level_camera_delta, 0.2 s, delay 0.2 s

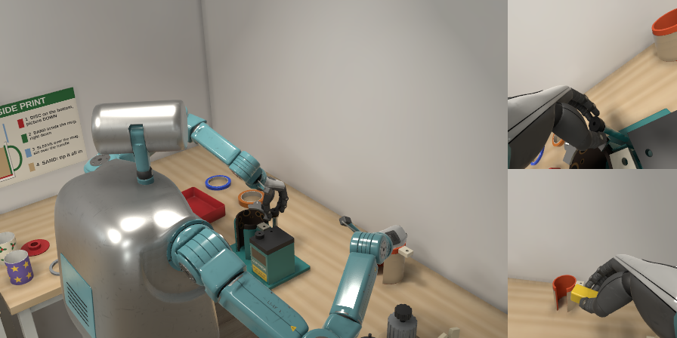R 276 930 1292, -12 76 64, 91 -17 37, 19, tips 15 29 124, 21 63 125, 4 63 125. L 12 1012 1609, 0 100 0, -66 0 -75, 31, tips 14 -23 124, 25 -69 126, 7 -69 125. Base. Camera 1172, -2 47 88, 100 5 0

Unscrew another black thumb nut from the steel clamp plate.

R500500500500500500485t501516495i499491497m501494498 L500500499500597500499t501499500i499500500m500500500 B500500500
